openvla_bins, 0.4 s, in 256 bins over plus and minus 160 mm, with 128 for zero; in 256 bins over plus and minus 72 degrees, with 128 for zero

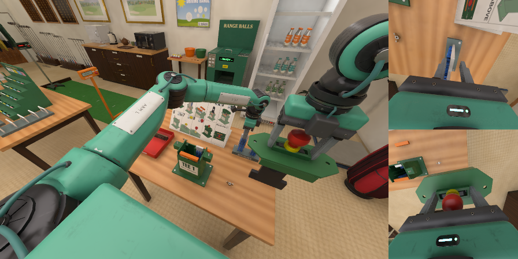R 238 43 316, 0 74 67, 90 29 -32, 80. L 274 24 695, 0 74 67, 43 -61 67, 34. Base. Head 26 42. Camera 639, 0 -74 -67

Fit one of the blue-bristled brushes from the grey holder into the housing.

128 128 128 128 128 128 162 128 128 128 128 128 128 0 128 128 128 128 128
